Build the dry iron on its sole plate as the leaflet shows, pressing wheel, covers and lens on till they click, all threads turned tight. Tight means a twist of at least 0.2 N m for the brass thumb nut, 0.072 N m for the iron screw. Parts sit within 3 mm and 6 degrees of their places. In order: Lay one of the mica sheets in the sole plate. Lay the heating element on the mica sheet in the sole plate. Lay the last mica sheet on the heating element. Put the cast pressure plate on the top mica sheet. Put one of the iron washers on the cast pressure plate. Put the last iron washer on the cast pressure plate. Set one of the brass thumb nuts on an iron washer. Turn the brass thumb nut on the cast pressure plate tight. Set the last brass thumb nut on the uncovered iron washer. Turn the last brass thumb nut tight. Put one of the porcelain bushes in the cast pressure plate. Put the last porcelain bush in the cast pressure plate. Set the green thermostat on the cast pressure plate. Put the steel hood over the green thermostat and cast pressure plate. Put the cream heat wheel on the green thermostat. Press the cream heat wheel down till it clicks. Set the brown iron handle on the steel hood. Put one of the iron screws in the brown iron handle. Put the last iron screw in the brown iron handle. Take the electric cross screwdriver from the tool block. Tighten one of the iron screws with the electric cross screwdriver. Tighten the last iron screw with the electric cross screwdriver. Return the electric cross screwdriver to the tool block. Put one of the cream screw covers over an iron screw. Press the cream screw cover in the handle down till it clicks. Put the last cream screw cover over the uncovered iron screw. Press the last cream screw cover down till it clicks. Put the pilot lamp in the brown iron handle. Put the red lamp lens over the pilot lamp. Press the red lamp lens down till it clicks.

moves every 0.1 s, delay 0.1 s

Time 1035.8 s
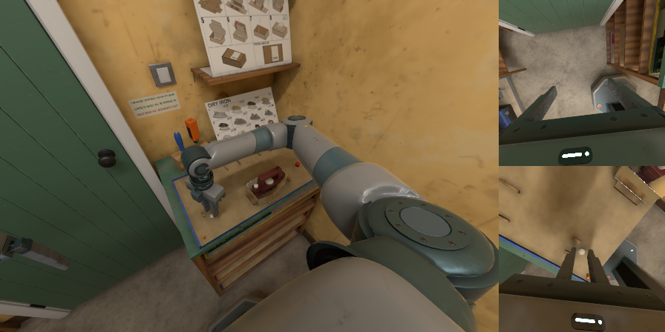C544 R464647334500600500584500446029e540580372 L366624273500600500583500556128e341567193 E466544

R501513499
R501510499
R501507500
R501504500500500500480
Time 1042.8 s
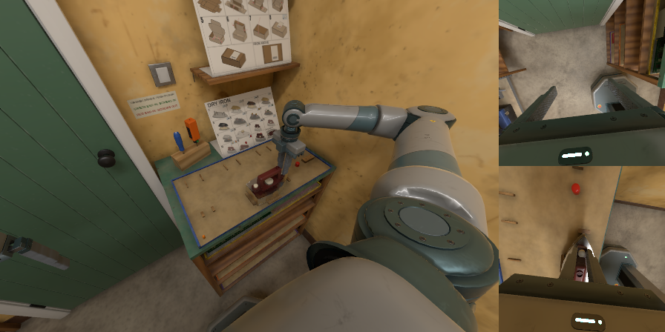C544 R536633377500600500555500417022e616562349 L366624273500600500583500556128e341567193 E466544

R501494499
R500498499500500500478
R500501499
R500503499
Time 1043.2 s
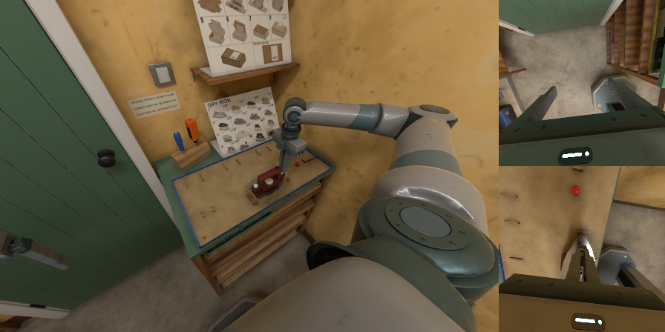C544 R536631377500600500555500417000e616561349 L366624274500600500583500556128e341567193 E466544

R500505499
R500506499
R500507499
R501508499
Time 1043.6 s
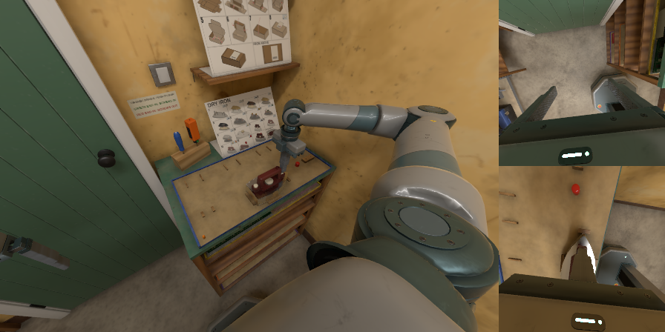C544 R536633377500600500555500417000e616562349 L366624274500600500583500556128e341567193 E466544

R501509499
R501513499
R501516499
R501517499
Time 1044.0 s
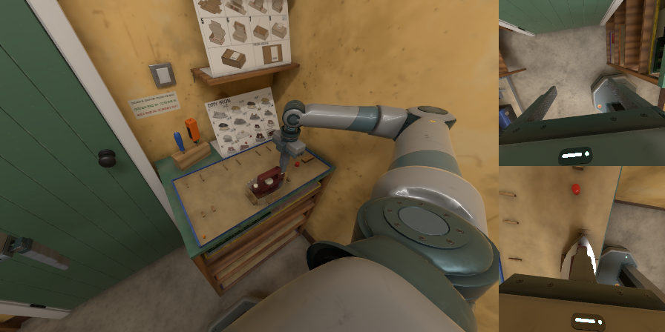C544 R536633378500600501555501417000e616562350 L366624274500600500583500556128e341567194 E466544

R501517499
hold
hold
R501508499
R501497499
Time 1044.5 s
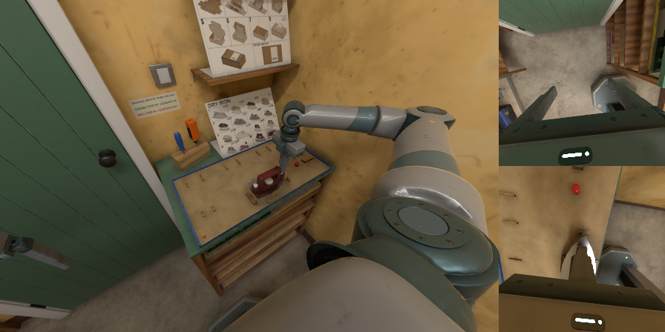C544 R535634378500600501555501417000e616562350 L366624274500600500583500556128e341567195 E466544

R501484499
R500468498500500500521
R496449494e497484504
R489441487e492483508
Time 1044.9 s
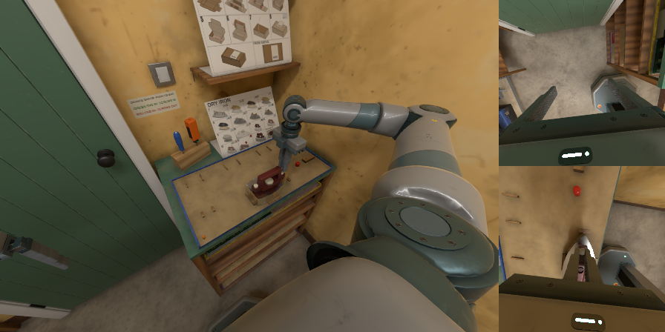C544 R535628377500600500555500417021e616561348 L366624273500600500583500556128e341567192 E466544

R472452475e478489518
R456469462
R442486451
R435494445
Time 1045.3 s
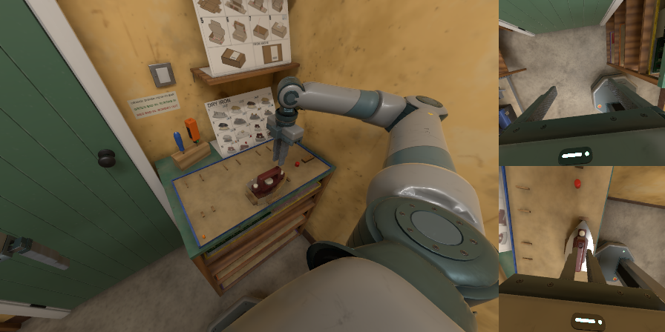C544 R526613369500600500555500417021e610557354 L366624274500600500583500556128e341567193 E466544

R432498442
R432499440e418503537
R432500440e411501533
R432500440
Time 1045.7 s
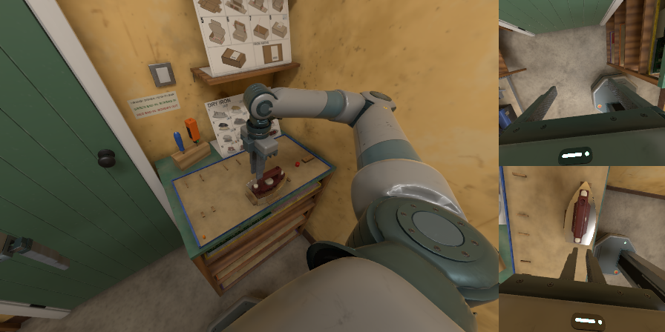C544 R503613350501600501555500417021e588559366 L366624273500600500583500556128e341567193 E466544

R432500441
R432500441
R432499441
R434501442
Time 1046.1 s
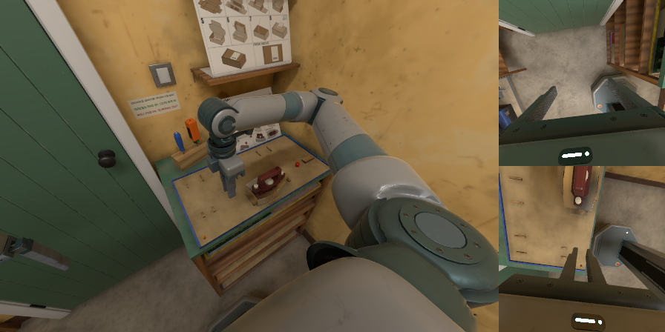C544 R480613331501600501555500417021e555559374 L366625273500600500583500556128e341567193 E466544

R442509449
R454522459
R471540473
R486555486
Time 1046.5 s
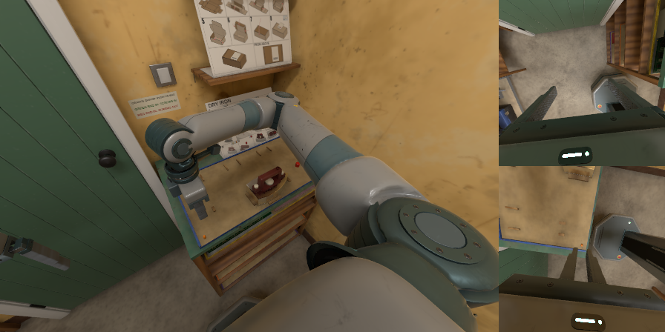C544 R462617315501600501555500417021e525561372 L366625273500600500583500556128e342567193 E466544

R496561495
R501559499
R501546499
R501532499
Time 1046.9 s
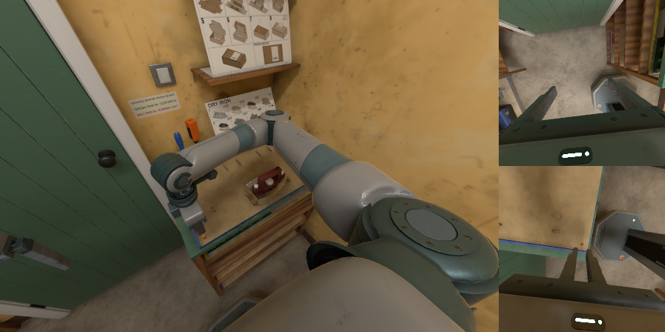C544 R459637313501600500555499417021e520574369 L366624273500600500583500556128e341567193 E466544

R501517499
hold
R502502500
hold
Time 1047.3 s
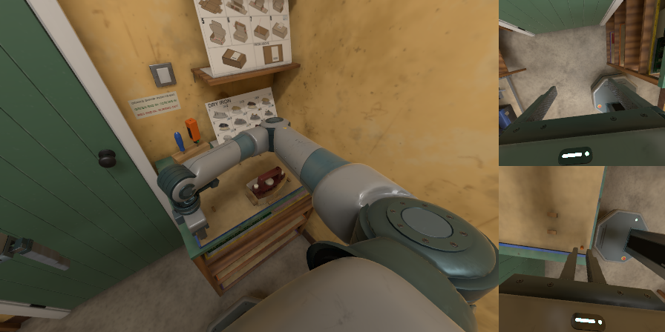C544 R459643312500600500555500417021e522580369 L366625273500600500583500556128e341567193 E466544

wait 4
R502500501
R503500501
hold
hold
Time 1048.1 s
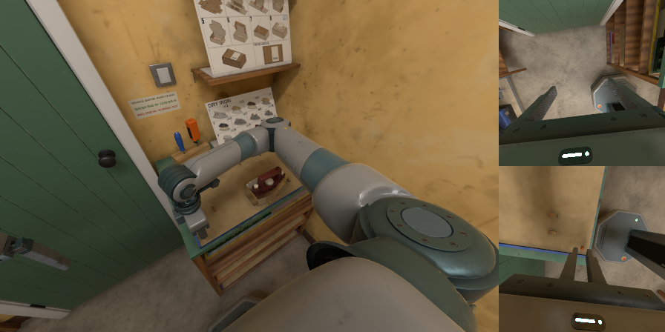C544 R459643313500600500555500417021e522580369 L366625273500600500583500556128e341567193 E466544

hold
hold
R501509499
R502518499
R502523499
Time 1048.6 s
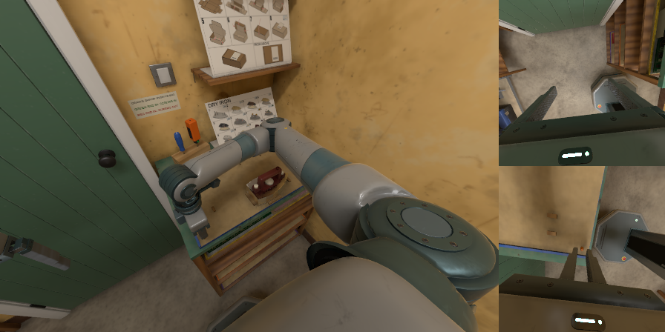C544 R459644313500600500555500417021e523581369 L366625273500600500583500556128e341567193 E466544

R502520499
R501513499
R501507500500500501488
R501502500
